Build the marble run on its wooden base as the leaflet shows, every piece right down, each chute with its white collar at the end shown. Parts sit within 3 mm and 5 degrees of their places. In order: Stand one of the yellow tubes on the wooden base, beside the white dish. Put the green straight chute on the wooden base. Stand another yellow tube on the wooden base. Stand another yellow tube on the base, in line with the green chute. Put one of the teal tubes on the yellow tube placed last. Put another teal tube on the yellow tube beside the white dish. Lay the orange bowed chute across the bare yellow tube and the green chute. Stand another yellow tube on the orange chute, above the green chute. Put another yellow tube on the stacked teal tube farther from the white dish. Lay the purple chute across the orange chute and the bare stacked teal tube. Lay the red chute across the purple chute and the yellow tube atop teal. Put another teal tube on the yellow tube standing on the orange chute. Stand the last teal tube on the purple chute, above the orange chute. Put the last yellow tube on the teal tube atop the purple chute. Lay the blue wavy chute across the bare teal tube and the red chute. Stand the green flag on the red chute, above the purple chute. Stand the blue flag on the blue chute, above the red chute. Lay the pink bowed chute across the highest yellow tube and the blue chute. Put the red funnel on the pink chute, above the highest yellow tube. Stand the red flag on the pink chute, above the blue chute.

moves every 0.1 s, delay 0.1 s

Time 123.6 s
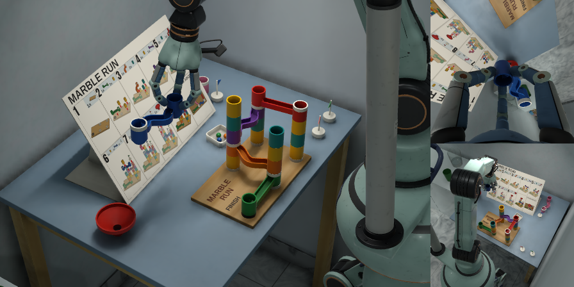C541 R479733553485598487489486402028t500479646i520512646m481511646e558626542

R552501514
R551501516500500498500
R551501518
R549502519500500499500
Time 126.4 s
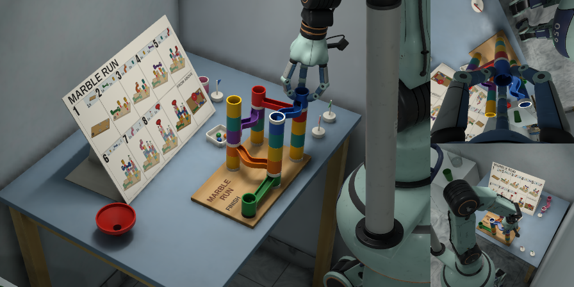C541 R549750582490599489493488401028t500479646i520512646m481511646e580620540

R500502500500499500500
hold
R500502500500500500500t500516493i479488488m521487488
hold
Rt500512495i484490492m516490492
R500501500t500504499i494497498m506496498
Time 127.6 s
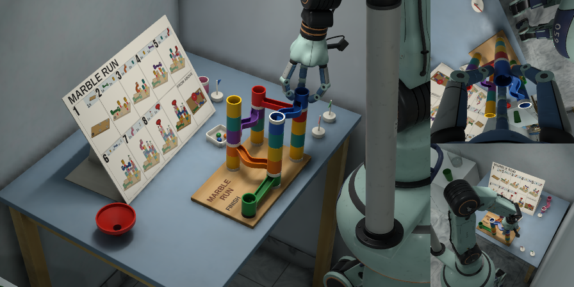C541 R549750582490599489493488401039t500473647i524515646m477513646e580620540

R501482501500501500500i501500500
R505482507500508500500
R510487515500517499500
R513495520501530498500
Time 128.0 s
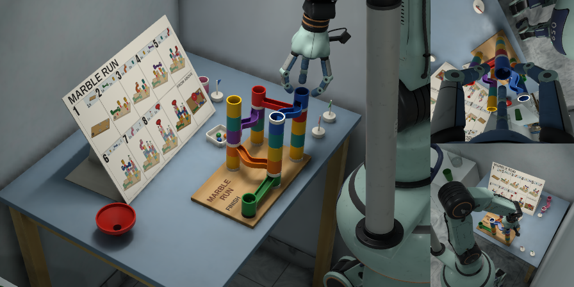C541 R550745583489599489488488401049t500467647i528516646m472516646e582619536

R513502520501540498500
R512505518501545498500
R511505516501546497500
R510505515500546497500
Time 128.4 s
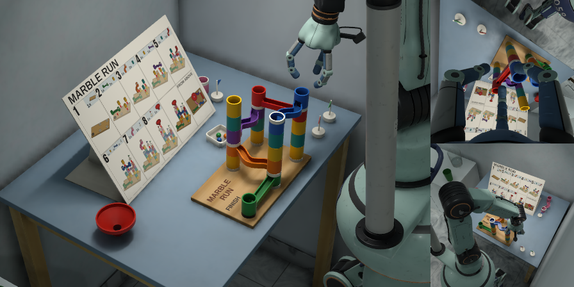C541 R555744592488599497438490422049t500467647i528516647m472516646e582619536

R508505514499545497500
R508506514499546497500
R508506514499546497500
R508506513499545498500
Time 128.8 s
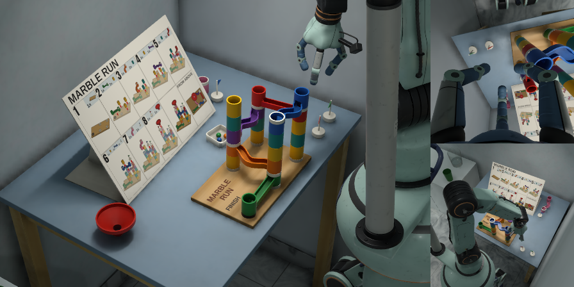C541 R559747599493600504401494489049t500467647i528516647m472516646e580620541

R508506513499546498500
R509506513498545499500
R509507514498545499500
R510510516498546499500
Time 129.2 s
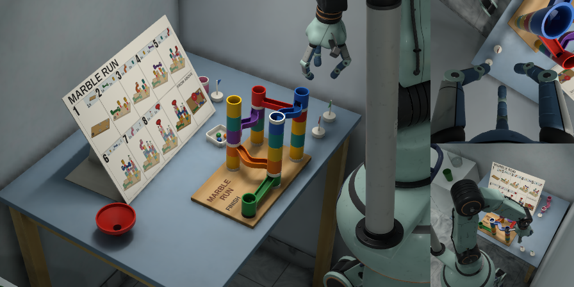C541 R563749604498600504412497547049t500467647i528516647m472516646e579621546

R510512518498545500500
R513517521498541501500
R516524524498534501500
R516534525499519500500
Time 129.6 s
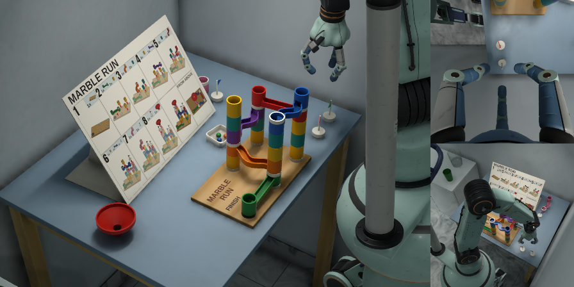C541 R567755612500600501461500592049t500467647i528516647m472516646e577625557

R515543524
R511547518501501500500
R507544510
R504533505
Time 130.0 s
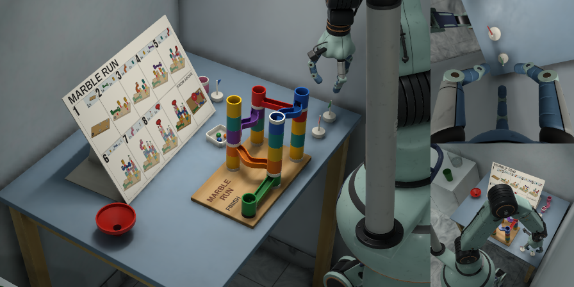C541 R574772622500600499478501597049t500467647i528516647m472516646e575635578

R501520502
R500510500
R500503499
hold
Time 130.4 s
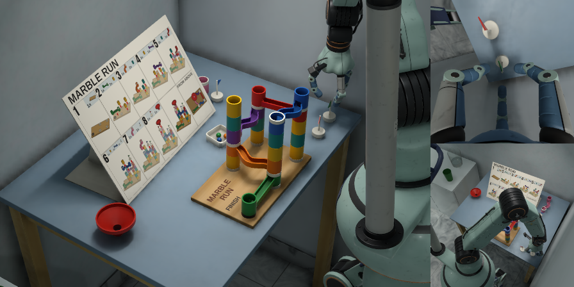C541 R575783623500600500477500597049t500467647i528516647m472516646e574641586

hold
hold
R500506500
R500513501
